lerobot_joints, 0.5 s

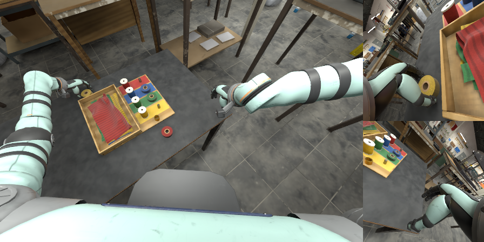R joints 92 64 -93 135 62 -76 109, 427 -114 161, 0 0 -100, 95 32 0, 65, tips 13 0 105, 18 78 106, 4 78 106. L joints 37 44 14 44 79 -73 -30, 564 545 15, 0 0 -100, -97 26 0, 45, tips 13 -9 104, 18 -68 105, 3 -66 105. Torso joints 220. Base. Camera 142 5 582, 44 3 -90, 5 -100 -1
{"right_j1.pos": 91.9, "right_j2.pos": 64.4, "right_j3.pos": -93.4, "right_j4.pos": 135.1, "right_j5.pos": 62.2, "right_j6.pos": -75.5, "right_j7.pos": 109.5, "right_grip.pos": 80, "right_thumb_x.pos": 12.7, "right_thumb_y.pos": 0.5, "right_thumb_z.pos": 104.5, "right_index_x.pos": 18.2, "right_index_y.pos": 78.0, "right_index_z.pos": 105.6, "right_middle_x.pos": 3.8, "right_middle_y.pos": 77.6, "right_middle_z.pos": 105.7, "left_j1.pos": 37.1, "left_j2.pos": 44.5, "left_j3.pos": 14.0, "left_j4.pos": 44.3, "left_j5.pos": 79.3, "left_j6.pos": -73.3, "left_j7.pos": -29.7, "left_grip.pos": 56, "left_thumb_x.pos": 13.1, "left_thumb_y.pos": -9.2, "left_thumb_z.pos": 104.4, "left_index_x.pos": 17.9, "left_index_y.pos": -67.6, "left_index_z.pos": 105.3, "left_middle_x.pos": 3.3, "left_middle_y.pos": -66.3, "left_middle_z.pos": 105.4, "t1.pos": 220.3, "forward.pos": 0.0, "left.pos": 0.0, "turn_left.pos": 0.0}

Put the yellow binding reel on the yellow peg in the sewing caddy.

{"right_j1.pos": 91.9, "right_j2.pos": 64.4, "right_j3.pos": -93.4, "right_j4.pos": 135.1, "right_j5.pos": 62.2, "right_j6.pos": -75.5, "right_j7.pos": 109.5, "right_grip.pos": 81, "right_thumb_x.pos": 12.5, "right_thumb_y.pos": 0.0, "right_thumb_z.pos": 104.5, "right_index_x.pos": 18.1, "right_index_y.pos": 77.5, "right_index_z.pos": 105.5, "right_middle_x.pos": 3.8, "right_middle_y.pos": 77.7, "right_middle_z.pos": 105.7, "left_j1.pos": 35.9, "left_j2.pos": 45.5, "left_j3.pos": 14.0, "left_j4.pos": 48.9, "left_j5.pos": 80.0, "left_j6.pos": -76.2, "left_j7.pos": -25.3, "left_grip.pos": 38, "left_thumb_x.pos": 13.9, "left_thumb_y.pos": -27.0, "left_thumb_z.pos": 101.6, "left_index_x.pos": 16.9, "left_index_y.pos": -56.0, "left_index_z.pos": 103.3, "left_middle_x.pos": 3.2, "left_middle_y.pos": -58.9, "left_middle_z.pos": 103.4, "t1.pos": 220.3, "forward.pos": 0.1, "left.pos": -0.1, "turn_left.pos": 0.0}
